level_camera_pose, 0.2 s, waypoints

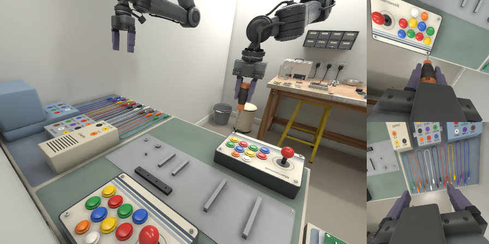R -262 75 798, -10 99 -14, -80 0 60, 94. L 221 195 566, -1 100 0, -87 -1 49, 33. Base. Camera 400, 2 48 88, 100 -4 0
R435519449490599486420500560094 L555549392499600500413499549033 B500500500

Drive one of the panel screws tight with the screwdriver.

R434519450 L555549392499600501448499585023
